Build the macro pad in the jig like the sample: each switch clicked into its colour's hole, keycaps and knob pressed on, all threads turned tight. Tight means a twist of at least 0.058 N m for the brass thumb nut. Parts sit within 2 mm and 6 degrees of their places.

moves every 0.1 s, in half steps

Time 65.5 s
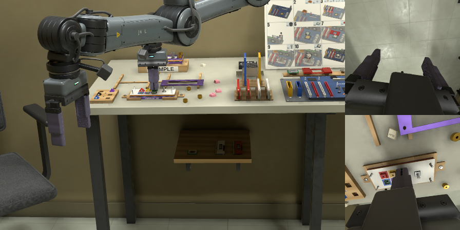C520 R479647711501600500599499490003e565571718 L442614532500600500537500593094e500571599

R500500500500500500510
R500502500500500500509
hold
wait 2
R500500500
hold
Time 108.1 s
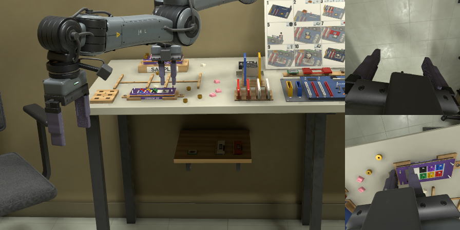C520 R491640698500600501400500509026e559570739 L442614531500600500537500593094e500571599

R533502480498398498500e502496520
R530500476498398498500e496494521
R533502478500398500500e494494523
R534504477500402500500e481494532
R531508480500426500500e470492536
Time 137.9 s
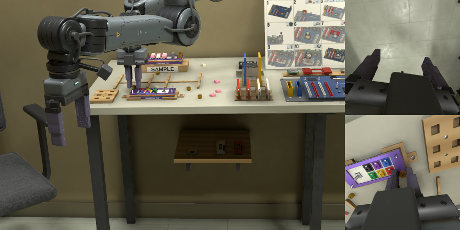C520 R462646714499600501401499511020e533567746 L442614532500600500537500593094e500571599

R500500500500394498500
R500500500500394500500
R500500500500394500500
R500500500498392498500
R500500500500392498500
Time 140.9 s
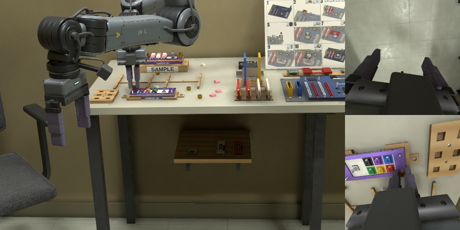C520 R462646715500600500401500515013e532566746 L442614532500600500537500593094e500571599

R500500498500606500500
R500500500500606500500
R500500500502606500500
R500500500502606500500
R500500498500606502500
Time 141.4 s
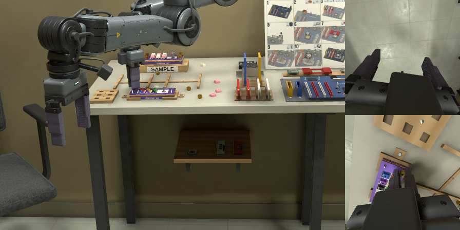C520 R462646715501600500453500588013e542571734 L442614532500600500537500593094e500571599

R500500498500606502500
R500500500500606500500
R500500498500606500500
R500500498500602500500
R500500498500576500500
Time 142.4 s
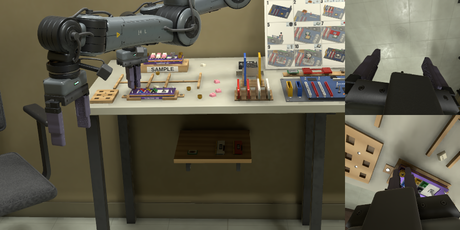C520 R462646715500600500586500551013e550572724 L442614532500600500537500593094e500571599

hold
R500500502500494500500
hold
hold
R500500500500526500500
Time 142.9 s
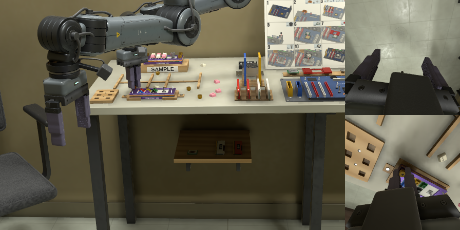C520 R462646714500600500583500556013e550572724 L442614532500600500537500593094e500571599

R500500500500556500500
R500500500500578500500
R500500500500594500500
R500500500500602500500
R500500500500600500500
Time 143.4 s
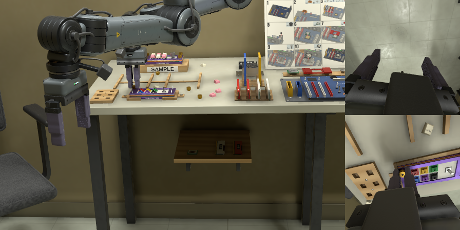C520 R462646715500600500599500485013e550572720 L442614532500600500537500593094e500571599

R500500500500588500500
R500500500500572500500
R502500500500542500500
R502500500500514500500
R502500500500504500500
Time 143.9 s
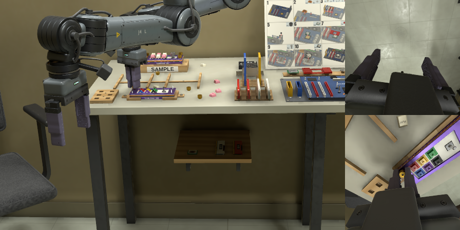C520 R462646715500600500578500437013e548572716 L442614532500600500537500593094e500571599

hold
R502500500500500500510
R502500500500500500508
hold
hold
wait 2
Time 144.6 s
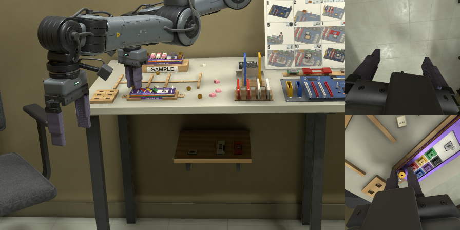C520 R462646715500600500577500437023e548572716 L442614532500600500537500593094e500571599

hold
hold
hold
hold
R500480500500476500505
R506462501500448500500
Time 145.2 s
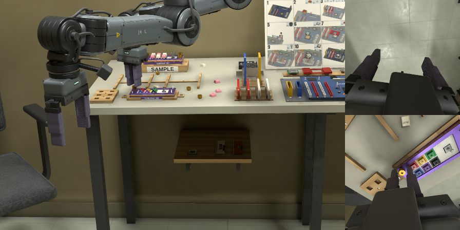C520 R462643714500600500585500448021e549572717 L442614531500600500537500593094e500571599

R523470504500424500500
R538486507500404500500
R544494506500396498500
R542498507500396500500
R538498505500396500500
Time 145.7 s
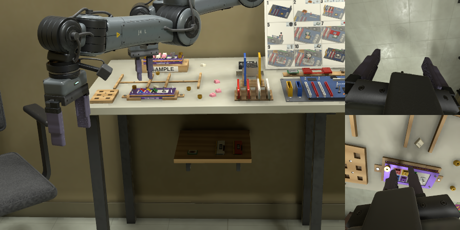C520 R471640716500600501596500528026e561572724 L442614532500600500537500593094e500571599

R538500505500394498500
R536500506500394498500
R534500506500396500500
R533500504498396500500
R535502504500394498500e516496507
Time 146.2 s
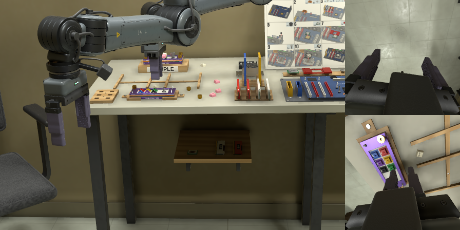C520 R481640717500600500526500597026e570570726 L442614532500600500537500593094e500571599

R533500504500394500500e509498515
R532500508500396500500e509496517
R536502506500396498500
R535502504500396498500
R535500504500394500500
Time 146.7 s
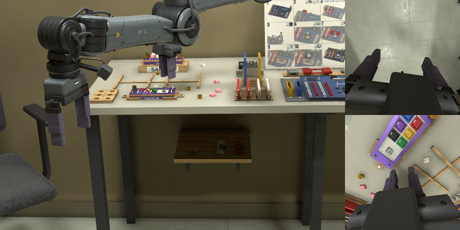C520 R492640718500600500424500565026e572569732 L442614531500600500537500593094e500571599

R536500506500394500500
R538500507500396498500
R538500507500396498500
R542502507500396500500
R542504509500402500500
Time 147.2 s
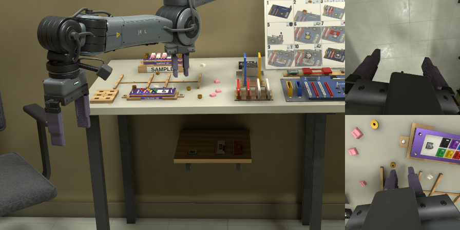C520 R503640720500600501405500469026e572564753 L442614532500600500537500593094e500571599

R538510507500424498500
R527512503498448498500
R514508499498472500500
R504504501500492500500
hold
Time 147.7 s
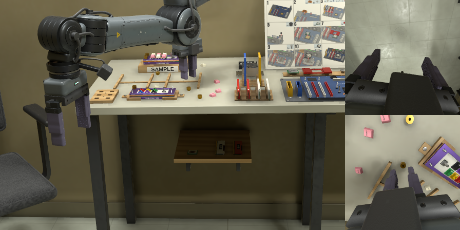C520 R508642721500600500421500439026e571558766 L442614532500600500537500593094e500571599

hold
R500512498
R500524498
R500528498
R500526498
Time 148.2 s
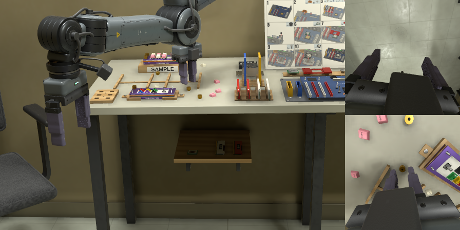C520 R508647720500600500421501439026e570558766 L442614532500600500537500593094e500571599

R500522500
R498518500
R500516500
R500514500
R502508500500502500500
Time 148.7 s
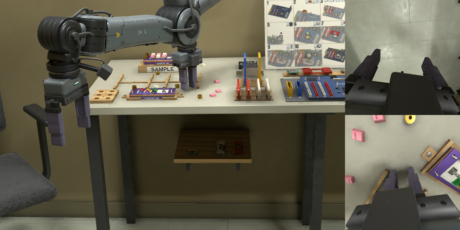C520 R508652721500600500421500439026e568558767 L442614532500600500537500593094e500571599

hold
hold
hold
R500478500
R498456500
R488448510
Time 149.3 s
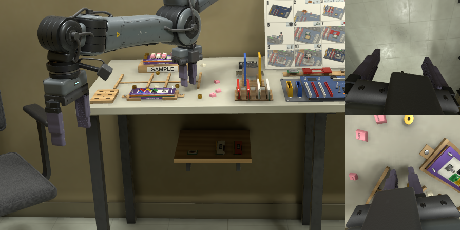C520 R508647720500600500420500440026e570558766 L442614532500600500537500593094e500571599

R475450521
R465470529
R461492532
R468508526
R479514518
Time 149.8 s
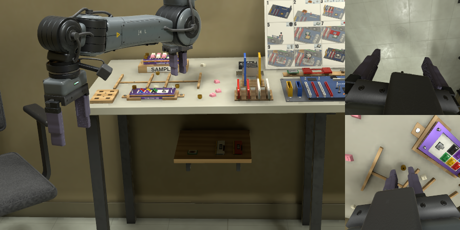C520 R499641728500600500420500440026e565560765 L442614532500600500537500593094e500571599

R490510510
hold
hold
hold
R502512500
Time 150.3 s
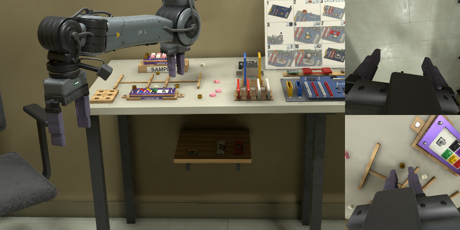C520 R498642729500600500420500440026e564560765 L442614532500600500537500593094e500571599

R502526500
R500528500
R500524500e506500499
R500522502
R502520500
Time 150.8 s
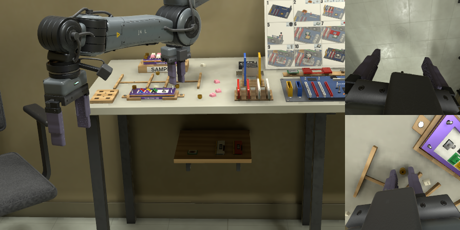C520 R498649729500600500420500440026e564559765 L442614532500600500537500593094e500571599

R500518500
R498514500
hold
hold
hold
R500500500498500500481
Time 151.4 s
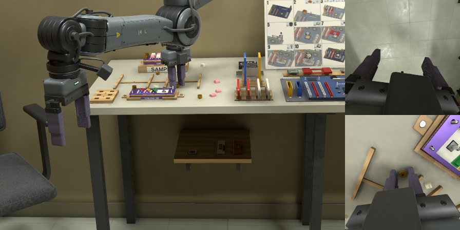C520 R498652729500600500420500440026e564559766 L442614532500600500537500593094e500571599

hold
hold
hold
hold
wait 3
R500496500
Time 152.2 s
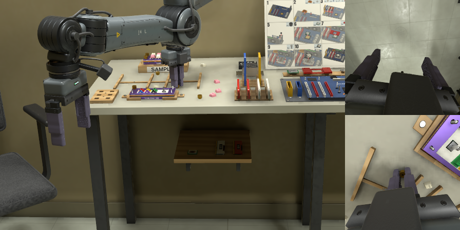C520 R498652729500600499420500440013e564559766 L442614532500600500537500593094e500571599

R500492500
R500488500
R500482500502494500500
R500466498500472500500
R499452492500448500500
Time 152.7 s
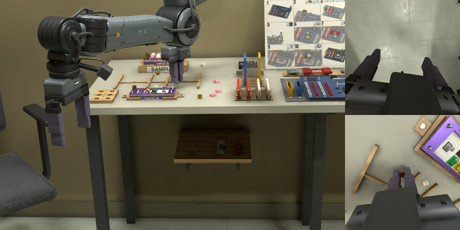C520 R498646729500600500426500432013e564559767 L442614531500600500537500593094e500571599

R495460470500426500500
R493476448500410500500
R491488439500404500500e449510489
R491494441500404500500e448512483
R491498443500408500500e446508483
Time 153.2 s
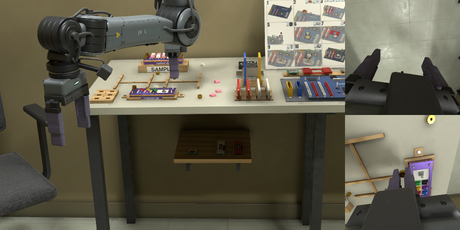C520 R496640716500600500501500400013e552560767 L442614532500600500537500593094e501572599

R491500441500410500500e444506482
R491502443500420500500e447506479
R493504450500434500500e456504480
R496510466500454498500e471502485
R497516482500474498500
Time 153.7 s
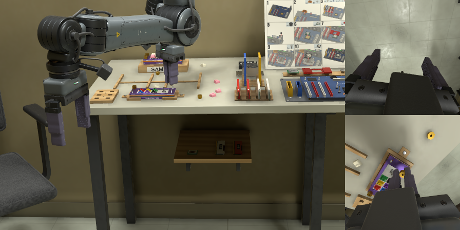C520 R494641702500600500565500424013e539561762 L442614531500600500537500593094e501571599

R499510492500488500500
hold
R500500500
hold
hold
R500504500
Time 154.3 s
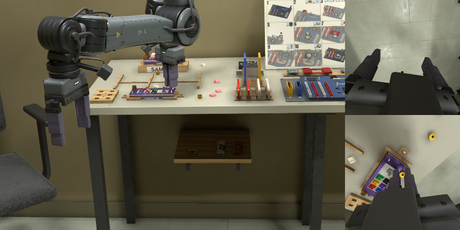C520 R493642701500600500569500427013e538561762 L442614532500600500537500593094e500571599

R500506500
R500506500
R500506500
R500506500
R500506500
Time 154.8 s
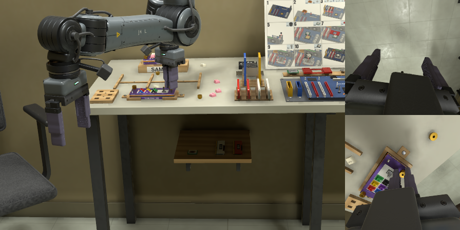C520 R493644701500600500568500427013e538561762 L442614532500600500537500593094e500571599

R500506500
R500506500
R500506500
R500506500
hold
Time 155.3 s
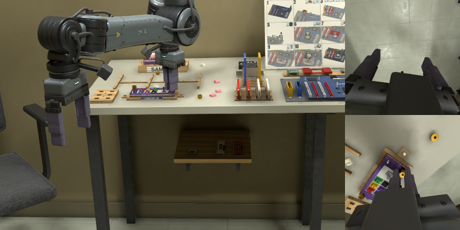C520 R493646701500600500569500427013e538561762 L442614532500600500537500593094e500571599

hold
R500504500500526500500
R500504500500556500500
R500504498500580500500
R500504498500596500500e553522468
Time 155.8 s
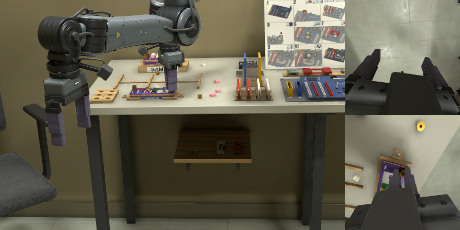C520 R493646701500600500528500404013e542563759 L442614532500600500537500593094e500571599

R500504498500604500500
R500504498500604500500
R500504498500604500500e560516461
R500504498500606500500
R500504498500606500500
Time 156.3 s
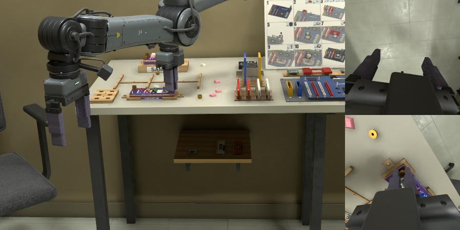C520 R493646701500600500435500424013e558568747 L442614532500600500537500593094e500571599

R500504500500606500500
R500504500500604500500
R500502500500604500500
R500502500500606500500
R500502500500606500500
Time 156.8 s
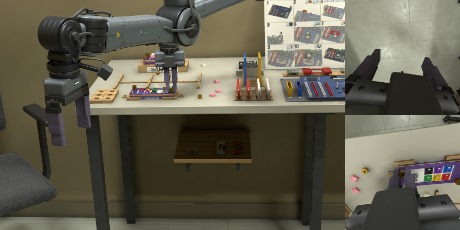C520 R493646701500600501401500514013e569569739 L442614532500600500537500593094e500571599

R500502500498606500500
R500502500498604500500
R500502500500604500500
R500502500500606500500
R500502500500606500500
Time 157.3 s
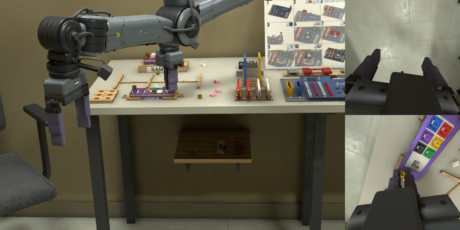C520 R493646701500600500449500586013e575568733 L442614532500600500537500593094e500571599

R500502500500604500500
R500502500500604500500
R500502500500606500500
R500502500500606500500
R500502500500604500500
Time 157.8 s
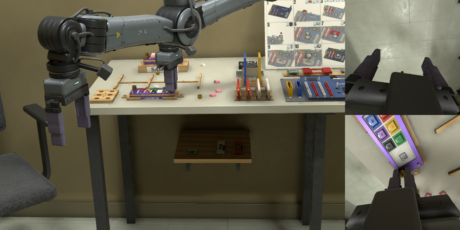C520 R493646701500600500554500584013e576568727 L442614532500600500537500593094e500571599

R500502498500604500500
R500502498498604500500
R500502498498604500500
R500502498500604500500
R500502498500604500500
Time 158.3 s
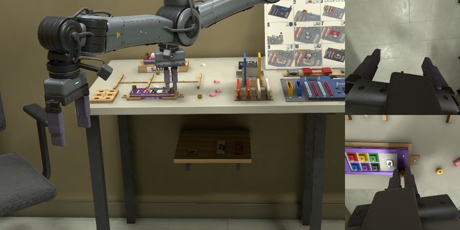C520 R493646701500600500600500501013e574569716 L442614532500600500537500593094e500571599

R500502498500602500500
R500502498500592500500
R500502498500576500500
R500502498500544500500
hold
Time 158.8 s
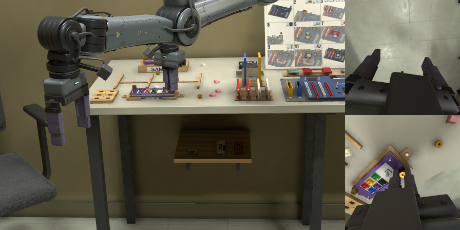C520 R493646701501600501580500440013e571567702 L442614532500600500537500593094e500571599

hold
hold
R500500500
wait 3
R500500498500498500510
R500502498500492500508
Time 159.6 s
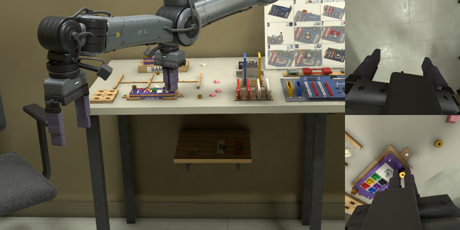C520 R493646701501600500580500441013e571567701 L442614532500600500537500593094e500571599

R500502498498468500500
R500502498498442500500
R500502498500414502500
R500500500500396500500
R502500502500388500500
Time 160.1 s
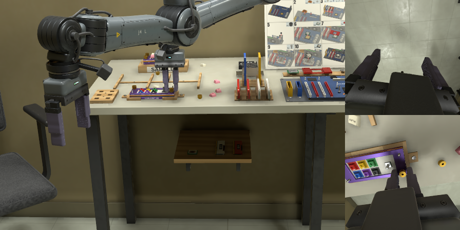C520 R493646701500600500599500489021e574569714 L442614531500600500537500593094e500571599

R498500502498388500500
R500500500498388500500
R500500500500388500500
R500500500500390500500
R500500500498390500500
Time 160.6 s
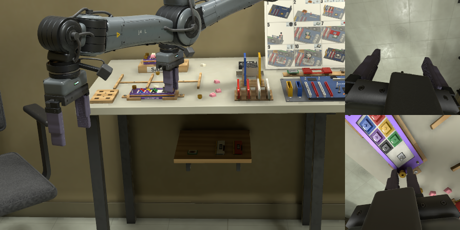C520 R493646701500600501546499589021e576568726 L442614532500600500537500593094e500571599

R500500498498390500500
R500500498500388500500
R498500500500388500500
R500500500500388498500
R500500500500390498500
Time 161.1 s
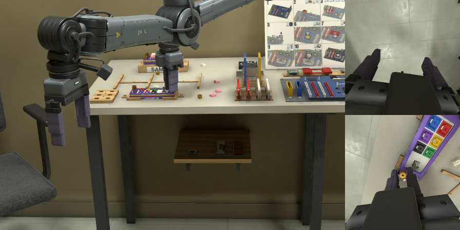C520 R493646701500600500443500582021e575568734 L442614532500600500537500593094e500571599

R500500500498390500500
R500500500498388500500
R500500500500388500500
R500500498500388500500
R500500498500390498500
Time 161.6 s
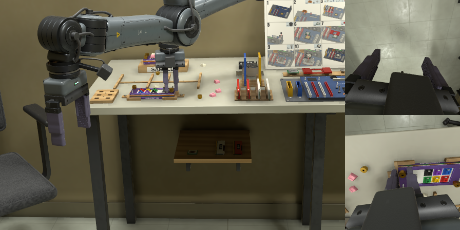C520 R493646701500600500401500488021e568569740 L442614532500600500537500593094e500571599

R502500500500390498500
R500500500500388500500
R500500500500388500500
R500500500500390498500
R500500498500390498500
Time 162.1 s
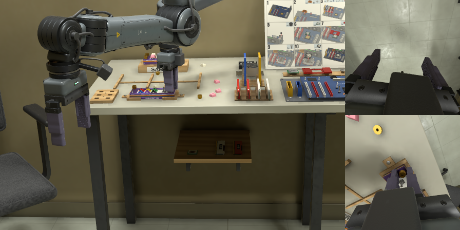C520 R493646701500600501465501406021e554567751 L442614532500600500537500593094e500571599

R500502500498390498500
R500500502498388498500e440478539
R500500502500388500500
R502500498500390500500
R500500498500390500500e447476524
